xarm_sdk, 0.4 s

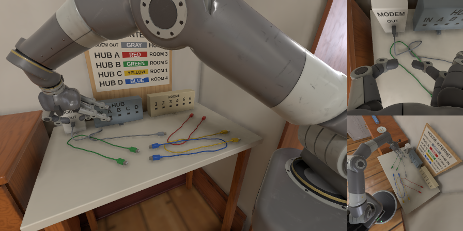R 810 192 938, 40 -31 -86, -54 -84 5, 31, tips 0 -28 158, 30 125 157, 0 26 160, -30 125 157. Base. Camera 164 402 1223, 55 -72 -42, -79 -61 1
arm.set_servo_cartesian([810.5, 191.9, 938.4, 176.6, -30.1, -31.0])
arm.set_gripper_position(171)
arm.move_thumb(0.0, -27.9, 157.7)
arm.move_index(30.3, 124.7, 157.0)
arm.move_middle(0.0, 26.0, 160.1)
arm.move_ring(-30.3, 124.7, 156.9)
base.move(0.0, 0.0, 0.0)

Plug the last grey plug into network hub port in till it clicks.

arm.set_servo_cartesian([791.3, 180.6, 937.9, 177.5, -29.9, -33.3])
arm.set_gripper_position(170)
arm.move_thumb(0.0, -28.4, 157.9)
arm.move_index(30.3, 124.7, 157.2)
arm.move_ring(-30.3, 124.4, 157.1)
